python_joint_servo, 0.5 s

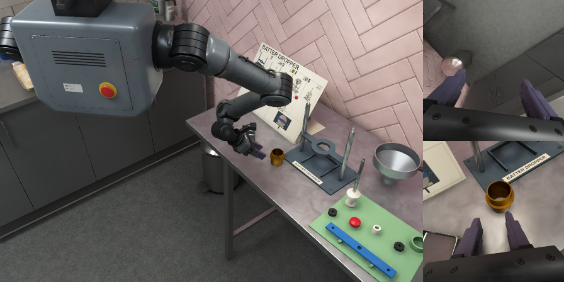R joints 34 49 -91 91 -69 -80 31, 311 -439 58, 26 -69 -68, -93 -36 0, 41. L joints 39 -2 -4 61 3 -100 2, 636 204 232, 0 0 -100, 0 100 0, 94. Torso joints 672. Base. Camera -885 -476 1159, 74 15 -66, 17 -99 -3
right.servo_j([0.597, 0.851, -1.582, 1.587, -1.202, -1.397, 0.538])
right.gripper.move(0.041)
left.servo_j([0.674, -0.043, -0.066, 1.069, 0.045, -1.743, 0.034])
left.gripper.move(0.094)
torso.move(0.672)
base.move(0.000, 0.000, 0.000)

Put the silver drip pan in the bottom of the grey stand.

right.servo_j([0.669, 0.939, -1.461, 1.660, -1.168, -0.995, 0.460])
right.gripper.move(0.028)
left.servo_j([0.674, -0.043, -0.066, 1.070, 0.045, -1.745, 0.034])
